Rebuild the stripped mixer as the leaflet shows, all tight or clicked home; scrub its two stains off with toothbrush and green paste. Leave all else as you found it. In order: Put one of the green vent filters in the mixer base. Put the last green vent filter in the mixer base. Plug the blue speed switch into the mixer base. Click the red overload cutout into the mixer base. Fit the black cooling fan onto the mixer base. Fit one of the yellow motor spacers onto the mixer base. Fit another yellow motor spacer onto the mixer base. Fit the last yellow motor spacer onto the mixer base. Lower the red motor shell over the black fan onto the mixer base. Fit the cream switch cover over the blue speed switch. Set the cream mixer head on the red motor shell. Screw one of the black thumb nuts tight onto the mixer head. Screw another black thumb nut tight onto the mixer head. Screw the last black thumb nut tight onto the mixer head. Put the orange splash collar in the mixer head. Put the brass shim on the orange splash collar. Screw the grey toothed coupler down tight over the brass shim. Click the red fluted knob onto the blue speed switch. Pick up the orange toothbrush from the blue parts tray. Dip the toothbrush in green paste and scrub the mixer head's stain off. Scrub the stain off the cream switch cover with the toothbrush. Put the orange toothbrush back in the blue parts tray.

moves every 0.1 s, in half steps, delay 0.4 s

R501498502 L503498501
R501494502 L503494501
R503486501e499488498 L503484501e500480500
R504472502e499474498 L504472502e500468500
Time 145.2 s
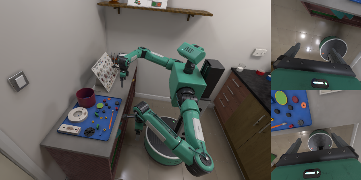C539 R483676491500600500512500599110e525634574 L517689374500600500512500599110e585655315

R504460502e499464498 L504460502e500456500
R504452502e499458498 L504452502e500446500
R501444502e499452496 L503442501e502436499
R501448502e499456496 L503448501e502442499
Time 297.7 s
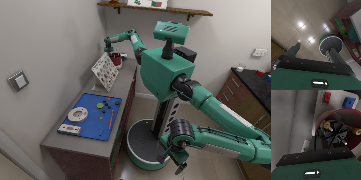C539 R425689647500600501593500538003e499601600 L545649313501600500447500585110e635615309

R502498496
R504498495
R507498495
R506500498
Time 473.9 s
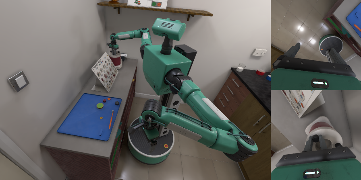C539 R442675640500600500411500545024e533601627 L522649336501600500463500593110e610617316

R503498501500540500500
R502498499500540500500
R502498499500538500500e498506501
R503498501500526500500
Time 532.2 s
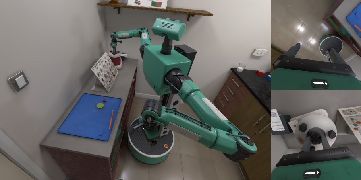C539 R442675654499600500492500400037e529600627 L522649336501600500463500593110e609618316

R503498498500610500500
R503498498500610500500e499492498
R503498498500610500500
R503498498498610501500
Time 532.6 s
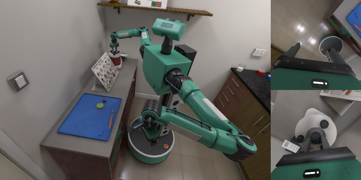C539 R442675654499600500415500447037e529599626 L522649336501600500463500593110e610617316

R503498498498610501500e499492498
R503498498500610500500
R503498498500610500500e499494498
R502498499500610500500
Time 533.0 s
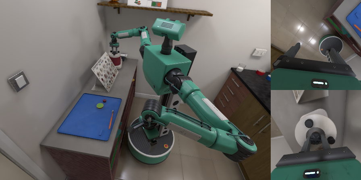C539 R442675654500600500404500527037e528597626 L522649336501600500463500593110e609617316

R502496499500602500500
R502496499500566500500
hold
hold
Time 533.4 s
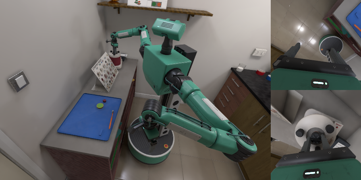C539 R442675654500600500455500589037e528595626 L522649336501600500463500593110e610617316

hold
R502496499500454500510e504510502
R502496499500408500506
R502498499500390500500
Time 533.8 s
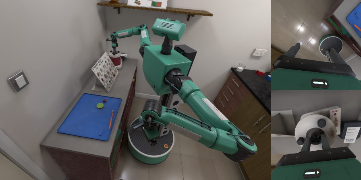C539 R442675654500600500502500600037e527593625 L522649336501600500463500593110e610617316

R503500501500390500500e504512502
R503498501500390500500
R502498499500390500500e504512502
R503498501500390500500
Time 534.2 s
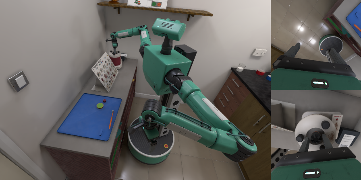C539 R442675654499600500469500595044e527594626 L522649336501600500463500593110e610617316

R502498499500390500500e504512502
R504498499501392502500
R503498501501392502500
R503498501500390500500e503508501
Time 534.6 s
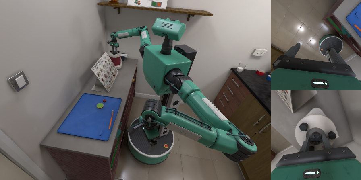C539 R442675654500600500409500542043e528597626 L522649336501600500463500593110e610617316

R502498499500390500500
R502498499500390500500e506512501
R502498499502390499500
R502498499500390500500
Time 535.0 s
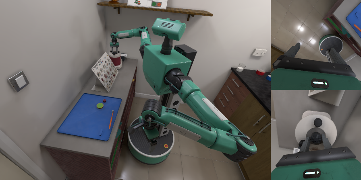C539 R442675654499600500408499461043e529598626 L522649336501600500463500593110e609618316

R503498501500390500500e506510501
R503498501501392502500
R502496499500390500500
R503498501500390500500e503508501
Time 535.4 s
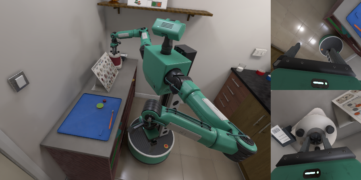C539 R442675654499600500466500406043e529600627 L522649336501600500463500593110e610617316

R502498499500390500500
R503498501500390500500
R503498501500390500500e503508501
R502498499500390500500
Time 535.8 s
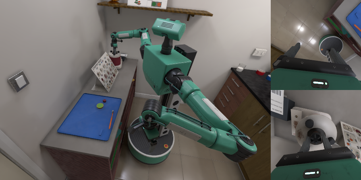C539 R442675654499600500537501407043e530601627 L522649336501600500463500593110e609618316

R502498499500390500500
R502498499500392500500e498508501
R502498499500390500500
R502498499501390502500e503508501
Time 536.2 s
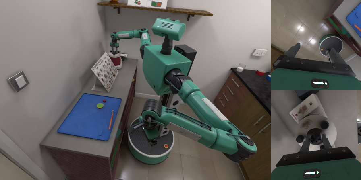C539 R442675654499600500593501464043e530603627 L522649336501600500463500593110e609618316

R503498501501398502500
R504496499502436499500
R503496501502478499500
R502498499500496500500
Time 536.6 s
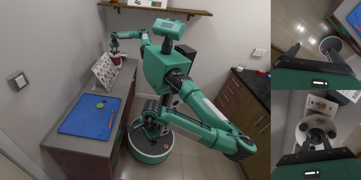C539 R442675654499600499584501554043e530604627 L522649336501600500463500593110e609618316

hold
hold
hold
hold
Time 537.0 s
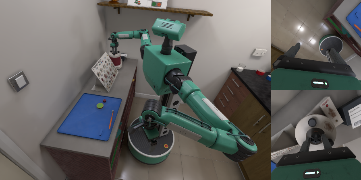C539 R442675654499600500549500587043e531605627 L522649336501600500463500593110e610617316

R503498501500546500460e500500500
R503498501500592500460
R502498499500610500463e502496499
R503498501500610500500
R503498501500610500500e502496499
R503498501500610500500
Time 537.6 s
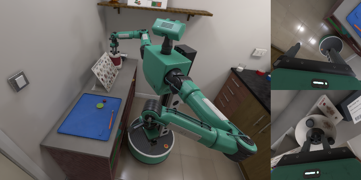C539 R442675654499600500567501574037e531605627 L522649336501600500463500593110e610617316

R503498501500610500500e497496499
R503498501500610500500
R503498501500610500500
R503498501501610502500e500496500
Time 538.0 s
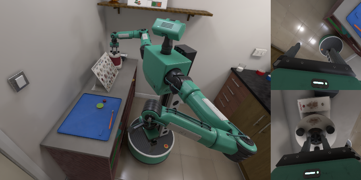C539 R442675654499600500600501500037e530604627 L522649336501600500463500593110e610618316

R504498499501610502500
R504498499501610502500
R504498499500610500500e497496499
R504498499500610500500
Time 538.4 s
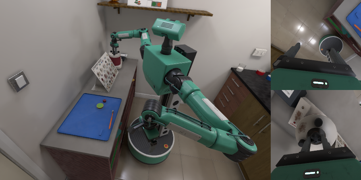C539 R442675654499600500568501427037e530602627 L522649336501600500463500593110e610617316

R504498499500610500500
R504498499500610500500e499492498
R504498499500610500500
R503498498500610500500e499494498
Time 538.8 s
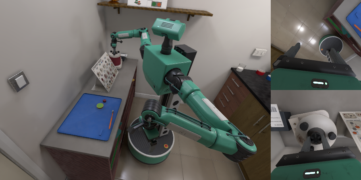C539 R442675654499600500502500400037e529601627 L522649336501600500463500593110e609618316

R503498498500610500500
R503498498498610501500e499492498
R503498498498610501500
R503498498500612500500e499492498
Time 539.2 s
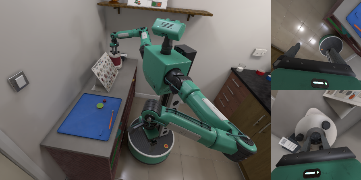C539 R442675654500600500421500438037e529599627 L522649336501600500463500593110e609618316

R503498498501610502500
R503498498501610502500e497494499
R503498498501610502500
R503498498501610502500
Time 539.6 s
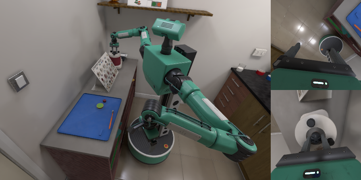C539 R442675654500600500401500517037e528597626 L522649336501600500463500593110e609618316

R502498499501610502500e499492498
R502498499501602502500
R502498499501564502500
hold
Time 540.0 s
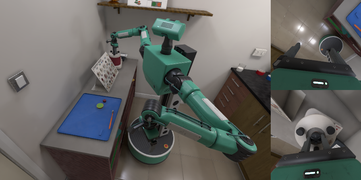C539 R442676654500600500446500584037e528596626 L522649336501600500463500593110e609618316

hold
R502498499500500500500
hold
hold
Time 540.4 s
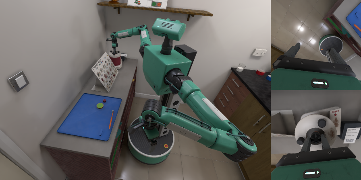C539 R442676654499600500502500600037e527594625 L522649336501600500463500593110e609618316

R502498499500454500510
R502498499501406502506e507512503
R502498499501390502500
R503498501502388499500
R504498499502388499500e504512502
R503498501500388500500
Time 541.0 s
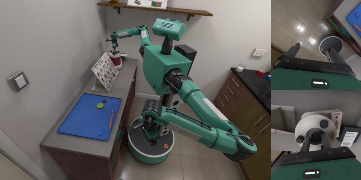C539 R442676654499600499479500598046e527594625 L522649336501600500463500593110e609618316

R503498501500388500500
R502498499500388500500e506510501
R502498499500390500500
R503498501500390500500
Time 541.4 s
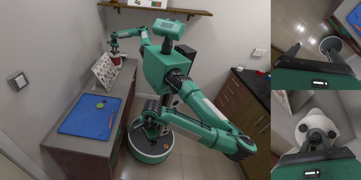C539 R442676654499600500413500549043e528596626 L522649336501600500463500593110e609618316

R503498501501388502500e504510502
R502496499501388502500
R502498499500388500500
R503498501500388500500e501510502
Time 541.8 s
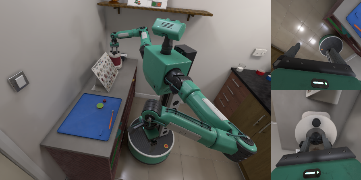C539 R442676654500600500405500469043e529598626 L522649336501600500463500593110e609618316

R503498501500388500500
R503498501500390500500
R502498499500388500500e503508501
R502498499501388502500
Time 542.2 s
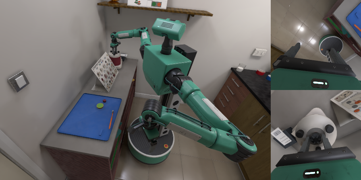C539 R442676654499600500460500408043e529600627 L522649336501600500463500593110e609618316

R502498499501388502500e506510501
R503498501500390500500
R503498501500388500500
R502498499500396500500e498508501
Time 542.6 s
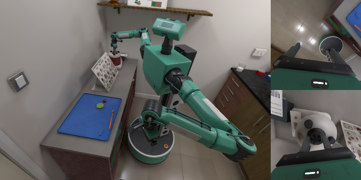C539 R442676654499600500542500409043e530602627 L522649336501600500463500593110e609618316

R502498499502434499500
hold
R504496499500496500500
hold
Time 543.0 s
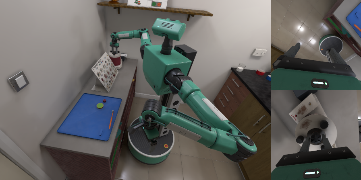C539 R442676654499600500595501470043e530603627 L522649336501600500463500593110e609618316

hold
R502498499500548500460
R502500499500594500460e497496499
R502498499500612500461
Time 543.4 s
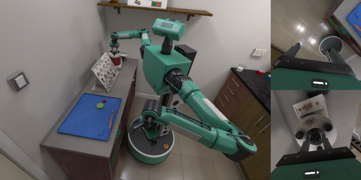C539 R442675654499600500599501489043e530604627 L522649336501600500463500593110e609618316

R503498501498612501500
R503498501498612501500e502494499
R504498499500612500500
R504498499500612500500e500498500
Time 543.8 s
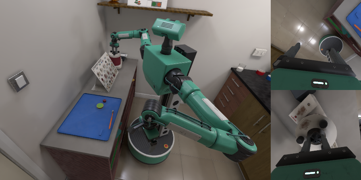C539 R442675654499600500585501447037e530603627 L522649336501600500463500593110e610618316

R504498499500612500500
R503498498500610500500
R503498498500612500500e497496499
R503498498500612500500
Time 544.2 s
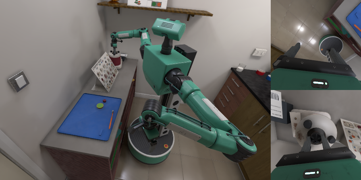C539 R442676654499600500517500401037e530601627 L522649336501600500463500593110e609618316

R503498498500612500500
R503498498500612500500e494492499
R503498498500612500500
R503498498500612500500
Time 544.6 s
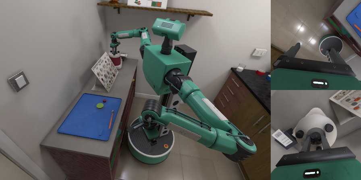C539 R442676654499600500438500422037e529600627 L522649336501600500463500593110e609618316

R503498498500612500500e497496499
R503498498500610500500
R503498498500610500500
R503498498500612500500
